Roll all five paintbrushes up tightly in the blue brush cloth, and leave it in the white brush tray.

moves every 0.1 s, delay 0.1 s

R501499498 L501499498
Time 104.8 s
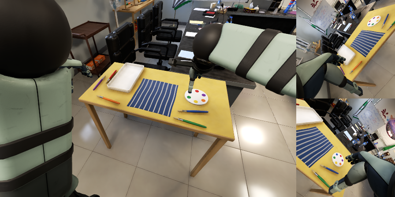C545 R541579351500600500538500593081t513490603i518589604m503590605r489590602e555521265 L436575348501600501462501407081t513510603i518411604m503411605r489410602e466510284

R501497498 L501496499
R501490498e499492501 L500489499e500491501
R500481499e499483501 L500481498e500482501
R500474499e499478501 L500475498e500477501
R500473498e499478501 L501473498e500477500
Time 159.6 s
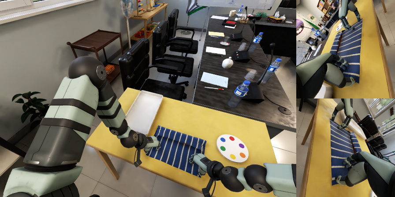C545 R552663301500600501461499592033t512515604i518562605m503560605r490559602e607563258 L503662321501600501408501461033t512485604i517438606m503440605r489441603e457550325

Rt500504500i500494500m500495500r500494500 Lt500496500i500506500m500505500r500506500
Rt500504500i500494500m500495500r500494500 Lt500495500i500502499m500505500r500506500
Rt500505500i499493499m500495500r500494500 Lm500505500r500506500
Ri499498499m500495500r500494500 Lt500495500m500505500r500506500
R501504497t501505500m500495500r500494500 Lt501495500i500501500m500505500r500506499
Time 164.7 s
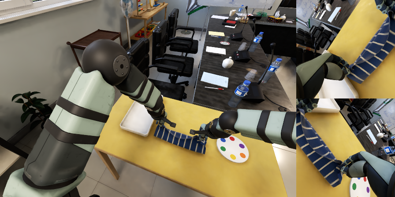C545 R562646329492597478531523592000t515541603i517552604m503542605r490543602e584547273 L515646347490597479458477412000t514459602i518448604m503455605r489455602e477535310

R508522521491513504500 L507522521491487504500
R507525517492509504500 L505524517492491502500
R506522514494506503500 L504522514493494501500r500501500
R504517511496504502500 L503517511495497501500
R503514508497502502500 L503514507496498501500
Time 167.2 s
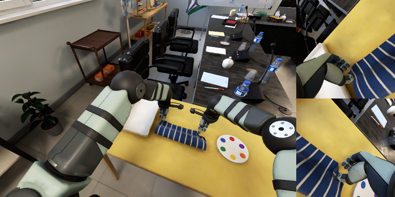C545 R569654346477590463548543576027t513520604i517559605m503559605r489560602e572564284 L522654364491590457481456412027t513480604i518441606m503441605r489441602e483557317

R513475489505498498500t500488500i500511500m500511500r500511500 L507481490505502499500t500512500i500489500m500489500r500489500
R523479480508497496500t500488500i500511500m500511500r500511500 L511490482509503497500t500512500i500489500m500489500r500489500
R533479470511495494500t500488500i500511500m500511500r500511500 L517496473512505496500t500512500i500489500m500489500r500489500
R541477463512494494500t500488500i500511500m500512500r500511500 L521499466514506496500t500512500i500489499m500489500r500489500
R544476459513495494500t500489500i500509500m500511500r500511500e547477450 L523500463514505496500t500509500i500491499m500491500r500491500
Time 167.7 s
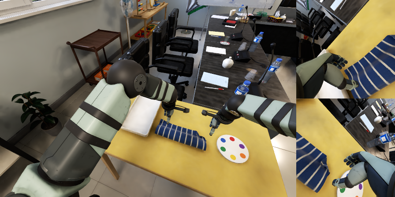C545 R580643337485595474546530584062t513502604i517577606m503576606r489577602e584550274 L528648356493595471474470408061t512497605i518424606m503424605r489423603e484546312

R546476458513495493500t500489499i500508500m500511500r500509500 L524501462514505496500e517493483
R541479461512495493500i500507499r500507500 L522501466514505496500t500502500i500497500e513499489
R537481465512494494500r500505500 L518501469513505496500e509504495
R526486474510495495500 L513500477511504497500e506506499
R516490483507497496500r500501500 L508500485508503498500e505506500
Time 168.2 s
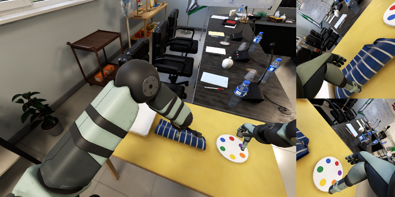C545 R601632319497600496539505592081t513490603i518588604m503589606r489590602e605541246 L539648340499600495465495407076t512505605i518416605m503417605r489416603e491542306

R508494492 L503500492504502499500
hold
L499500500
hold
hold
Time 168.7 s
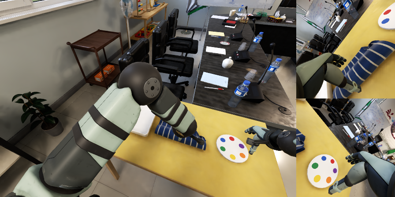C545 R604630316500600500538500593081t513490603i518589604m503589606r489590602e609542237 L540649337500600500462500407076t512505605i518416605m503417605r489416603e492544305

hold
hold
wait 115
L506500498495503500500t500503499i500497500m500496500r500496499e493505509
L512500498490506501500t500504499e488509515
L513501499487508502500e489511515
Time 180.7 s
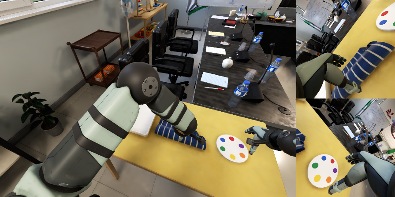C545 R604630316500600500538500593081t513490603i518589604m503589606r489590602e609542237 L542649337500600496460496408080t512506604i518414605m503415605r489414602e491544307

L512501499487508502500
L512501498487508501500
L510502498488508501500
L508507499490507501500
L506512500492505501500
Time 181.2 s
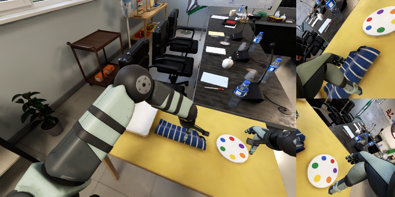C545 R604630316500600500538500593081t513490603i518589604m503589606r489590602e609542237 L549650336494596474448475418081t512509604i518413605m503413605r489413602e488549312

L506515500494505502500
L507515500495505501500
L510511498497503501500
L513506497
L516503496
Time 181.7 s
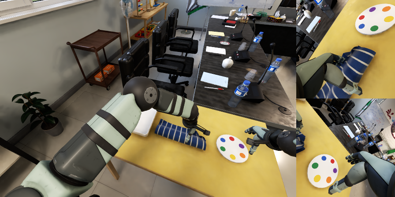C545 R604630316500600500538500593081t513490603i518589604m503589606r489590602e609542237 L554657335489593466443466425081t512509604i518413605m503413605r489412602e491558313

L518501497
L519501498
L519500500
L520500500
L519497501
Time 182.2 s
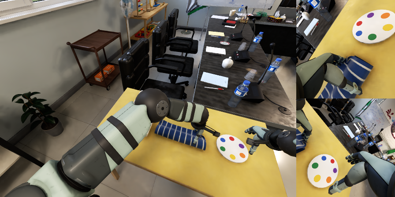C545 R604630316500600500538500593081t513490603i518589604m503589606r489590602e609542237 L564658334489593466443466425081t512509604i518413605m503413605r489412602e499564308

L513495500501500499500
L506491499
R498499499 L499485499502500499500
L493480499504500499500
L483480500507496498500
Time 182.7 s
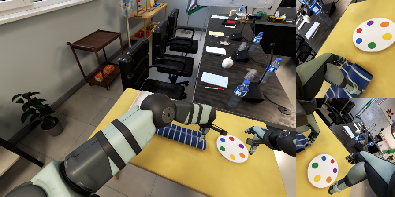C545 R604630316500600500538500593081t513490603i518589604m503589606r489590602e609542237 L568654334490594468443468424081t512509604i518413605m503413605r489412602e502565305

L474483499510492497500
L465487500512490497500
L461491500512491497500
L464495502510492498500
L470499502508494499500
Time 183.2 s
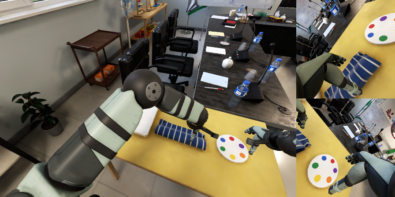C545 R604630316500600500538500593081t513490603i518589604m503589606r489590602e609542237 L554647336498599485453486413081t512509604i518413605m503413605r489412602e493549308

L475502503507495500500
L476504503507496500500
L479505503507496500500
L481507503506495500500
L488506502504497500500
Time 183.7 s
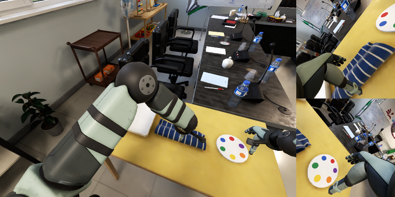C545 R604630316500600500538500593081t513490603i518589604m503589606r489590602e609542237 L542649338500600498461498408081t512509604i518413605m503413605r489412602e490545308

hold
hold
hold
hold
L499499499
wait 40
L499502499
L500505499
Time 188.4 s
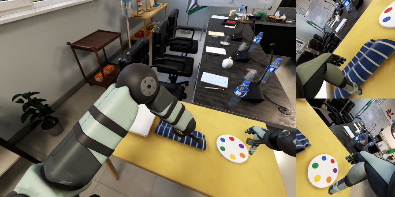C545 R604630316500600500538500593081t513490603i518589604m503589606r489590602e609542237 L540650339500600500462500407081t512509604i518413605m503413605r489412602e491546308

L501512499500499500500e503514505
L501517500e501520509
L499521500e500524511
L499522500e502523508
L499520499e503520505
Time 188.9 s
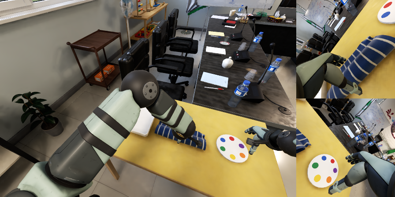C545 R604630316500600500538500593081t513490603i518589604m503589606r489590602e609542237 L541657339500600500463500407081t512509604i518413605m503413605r489412602e491553311

L499514499
L499507499
L499503499
hold
hold
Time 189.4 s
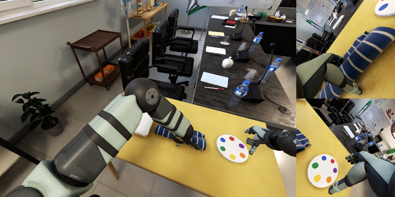C545 R604630316500600500538500593081t513490603i518589604m503589606r489590602e609542237 L541663339500600500463500407081t512509604i518413605m503413605r489412602e492558312

L498501500t500495501i500501500m501503500r500503500
Lt500492501i500505500m501506500r500507500
Lt500489500i500508500m500509500r500509500
Lt500489500i500510500m500512501r500510500
Lt500489500i500510500m500513501r500511500
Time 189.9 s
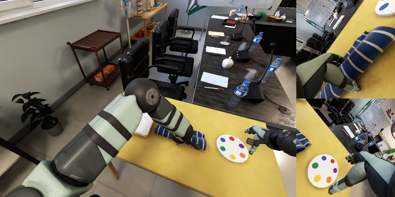C545 R604630316500600500538500593081t513490603i518589604m503589606r489590602e609542237 L541663339500600501463501407072t512501605i518418605m504416604r489419602e492559312

Lt500489500i500511500m500513501r500511500
Lt500488500i500511500m500512500r500511500
Lt500489500i500511500m500512500r500511500
Lt500490500i500511500m500512500r500512500
Lt500501500i500512500m500512500r501512500
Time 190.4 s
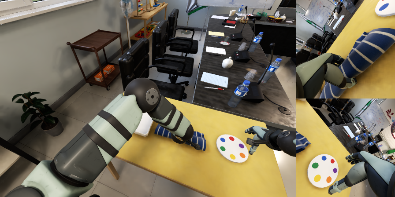C545 R604630316500600500538500593081t513490603i518589604m503589606r489590602e609542237 L541663339500600501463501407044t512489605i518433605m503433605r489434602e492558313

Lt500502500i500512500m500498500r501499500
Li500510500
Lt501490499i500502499m500502499r500501500
Lt501481498i500504498m500508499r500502499
Lt502476495i500507497m500510498r500503499
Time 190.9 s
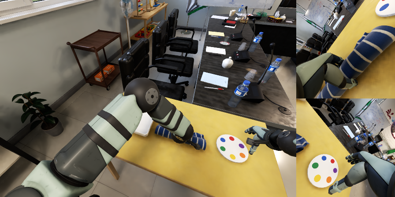C545 R604630316500600500538500593081t513490603i518589604m503589606r489590602e609542237 L541663339500600501463501407038t512491605i518444606m503437605r490438602e492558313

Lt502478495i499510497m500508498r500503499
Li499510498m500506499r500502500
Lt501485496m500506499
Li500509498
Lt501484496i500510498m501506499r500501500
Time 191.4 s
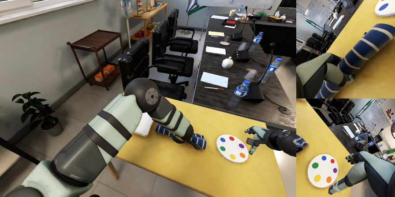C545 R604630316500600500538500593081t513490603i518589604m503589606r489590602e609542237 L541663339500600500463500407020t513478603i517446604m503446604r490442601e492558313

hold
Lt502483495i500510497
Lt502482495i500511497m500507498r500502500
hold
hold
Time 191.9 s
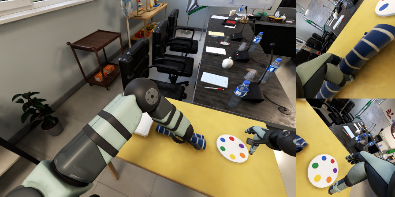C545 R604630316500600500538500593081t513490603i518589604m503589606r489590602e609542237 L541663339500600500463500407020t513479604i518447605m504447605r490443602e492558313

Lr500502500
hold
hold
Lr500502499
hold
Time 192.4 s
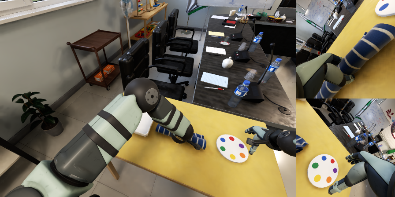C545 R604630316500600500538500593081t513490603i518589604m503589606r489590602e609542237 L541663339500600500463500407019t513479604i518447605m504447605r490444602e492558313

hold
L499501499
L499497498
L499490498
L499478499t502481495
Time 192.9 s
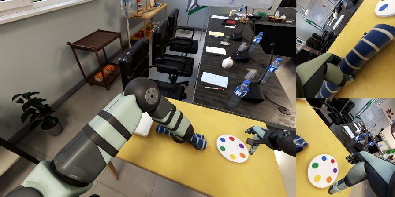C545 R604630316500600500538500593081t513490603i518589604m503589606r489590602e609542237 L541662338500600500463500407018t513478604i518447605m504448605r490444601e492558312

L499468500i499511497m500506498r500501500
L498462500500498499500m500507498
L496461501499497499500
L493465505497494498500t501482494i499512496
L490473508495490498500
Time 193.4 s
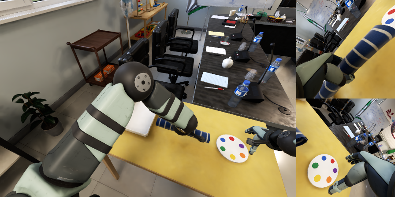C545 R604630316500600500538500593081t513490603i518589604m503589606r489590602e609542237 L540646339501600499466500406017t513478604i518447605m503448605r490445601e488546310

L486483513493484497500
L482492517492480496500
L477498522489476495500
L473500525488472494500t502482495
L471500527487469493500
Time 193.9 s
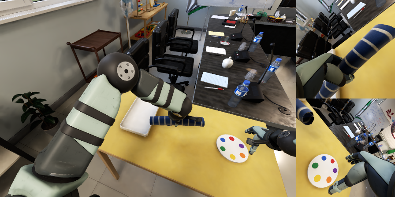C545 R604630316500600500538500593081t513490603i518589604m503589606r489590602e609542237 L532640348510598486498486401017t512477603i518448605m503448605r490444602e479542314

L469500527486468493500m500507497
L469500527486468494500i499512496
L469500527486467494500
L471500526486468493500
L470501526487468493500
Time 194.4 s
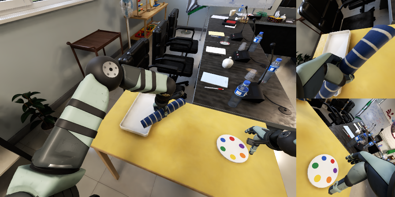C545 R604630316500600500538500593081t513490603i518589604m503589606r489590602e609542237 L519640362533591474548460422016t513477604i518448605m503448605r490445602e469548321

L472501523488471494500
L475500521489474495500
L480499517490478496500
L484500513492482496500
L488499509495488497500
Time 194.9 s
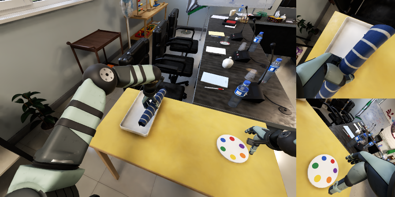C545 R604630316500600500538500593081t513490603i518589604m503589606r489590602e609542236 L507640374554581476572441462016t513477604i518448605m503448605r490445602e463556325

L491499505497492499500
L495499502
L498500499500498500500
hold
L499499499
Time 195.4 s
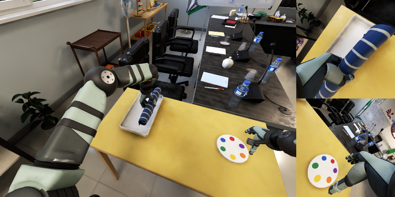C545 R604630316500600500538500593081t513490603i518589604m503589606r489590602e609542237 L505640376558579479574439473016t513477604i518448605m503448605r490445602e463558326

hold
hold
hold
hold
L499499498
